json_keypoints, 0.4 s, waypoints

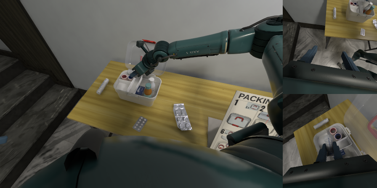R 562 -146 924, 46 42 -79, 60 -80 -7, 20. L 377 350 988, 45 -45 -77, -71 -71 1, 80. Base. Head -19 51. Camera 101 -25 1350, 59 -21 -78, -33 -94 0
{"right": {"points": [507.4, -195.8, 1018.3, 550.4, -129.8, 925.6, 574.4, -161.8, 922.7]}, "left": {"points": [323.7, 404.3, 1080.8, 342.0, 314.5, 988.7, 412.6, 385.1, 988.0]}, "base": [0.0, 0.0, 0.000], "head": [-0.334, 0.893]}

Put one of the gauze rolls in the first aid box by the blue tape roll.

{"right": {"points": [534.7, -143.5, 985.7, 560.1, -69.2, 892.8, 590.6, -93.6, 889.9]}, "left": {"points": [323.7, 404.4, 1080.7, 341.9, 314.5, 988.6, 412.5, 385.1, 987.8]}, "base": [-0.1, 0.0, 0.000]}
